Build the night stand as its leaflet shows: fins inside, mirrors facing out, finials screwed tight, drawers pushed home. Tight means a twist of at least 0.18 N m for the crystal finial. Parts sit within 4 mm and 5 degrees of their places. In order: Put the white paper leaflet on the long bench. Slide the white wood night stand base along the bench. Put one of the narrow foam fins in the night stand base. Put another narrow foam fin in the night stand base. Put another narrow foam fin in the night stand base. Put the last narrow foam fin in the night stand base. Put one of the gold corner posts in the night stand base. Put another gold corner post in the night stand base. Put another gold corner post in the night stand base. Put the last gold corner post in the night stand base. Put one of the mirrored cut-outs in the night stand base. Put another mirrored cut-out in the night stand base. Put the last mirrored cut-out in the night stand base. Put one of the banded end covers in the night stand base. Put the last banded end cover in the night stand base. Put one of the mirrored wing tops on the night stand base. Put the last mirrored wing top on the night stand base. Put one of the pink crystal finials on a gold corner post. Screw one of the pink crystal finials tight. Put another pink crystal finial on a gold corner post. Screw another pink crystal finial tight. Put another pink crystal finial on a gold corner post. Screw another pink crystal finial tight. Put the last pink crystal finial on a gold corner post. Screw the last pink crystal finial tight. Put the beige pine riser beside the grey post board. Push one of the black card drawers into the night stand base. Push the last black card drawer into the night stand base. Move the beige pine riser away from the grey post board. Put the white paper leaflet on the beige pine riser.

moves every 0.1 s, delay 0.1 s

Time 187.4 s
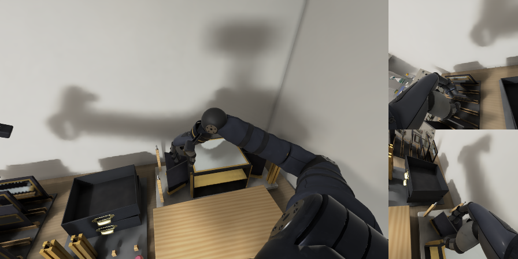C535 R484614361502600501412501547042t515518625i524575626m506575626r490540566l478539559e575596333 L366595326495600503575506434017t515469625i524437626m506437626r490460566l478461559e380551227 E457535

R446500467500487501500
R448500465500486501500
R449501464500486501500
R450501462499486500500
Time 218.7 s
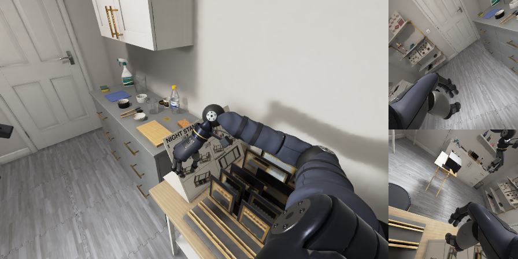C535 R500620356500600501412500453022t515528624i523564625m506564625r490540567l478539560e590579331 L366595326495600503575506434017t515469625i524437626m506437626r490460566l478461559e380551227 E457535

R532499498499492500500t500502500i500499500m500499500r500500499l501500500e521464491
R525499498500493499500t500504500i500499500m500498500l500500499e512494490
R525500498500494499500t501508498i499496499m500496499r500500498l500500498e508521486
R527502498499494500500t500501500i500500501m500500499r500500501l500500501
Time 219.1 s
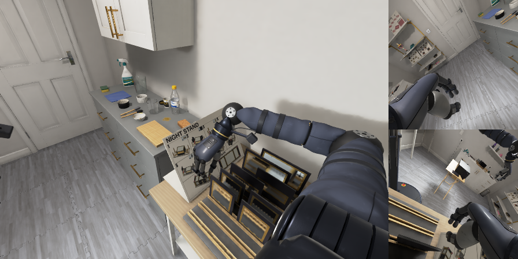C535 R514619355500600501418500442016t515532624i523563625m506562625r490540566l479539559e597574326 L366595326495600503575506434017t515469625i524437626m506437626r490460566l478461559e380551227 E457535

R530507498499492500500t499496501m500503501r500500501l500500501
R529513498500492499500i501502501
R518517499500495499500
R506518499t500499500
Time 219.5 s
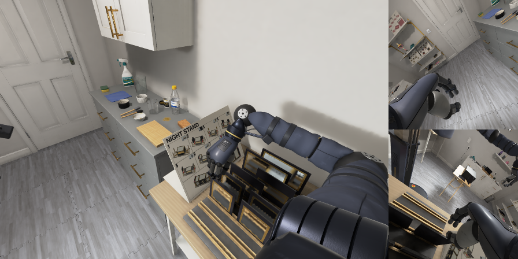C535 R526623354499600500425499434018t515531624i524563626m506563625r490540566l478539560e598583320 L366595326495600503575506434017t515469625i524437626m506437626r490460566l478461559e380552227 E457535

R500512500
R499504500
hold
hold
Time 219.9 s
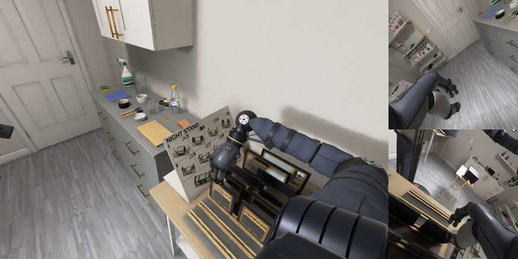C535 R526627354500600500425500434018t515530624i524563626m506563625r490540566l478539560e599584320 L366595326495600503575506434017t515469625i524437626m506437626r490460566l478461559e380552227 E457535

R501507499
R501515500
R501521500500500499500
R500522500
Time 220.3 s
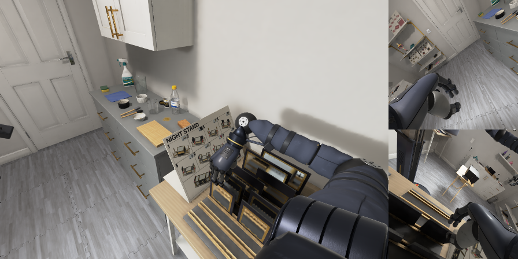C535 R527630354500600500425500434018t515530624i524563626m506563625r490540566l478539560e598585319 L366595326495600503575506434017t515469625i524437626m506437626r490460566l478461559e380552227 E457535

R500520500e499502500
R500516500
R500509500
hold
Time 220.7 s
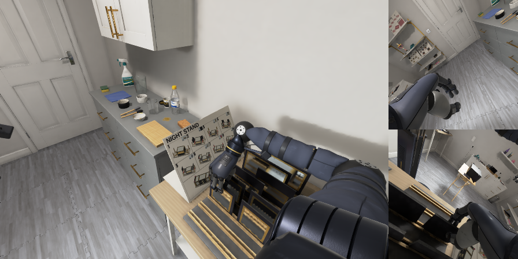C535 R527639354501600500425501434018t515530624i524563626m506563625r490540566l478539560e598586319 L366595326495600503575506434017t515469625i524437626m506437626r490460566l478461559e380552227 E457535

hold
Rt500504500i500495500m500496500
Ri500494500m500495500
Rt500504501i500494500m500495500
Rt500504501i500493500m500495500
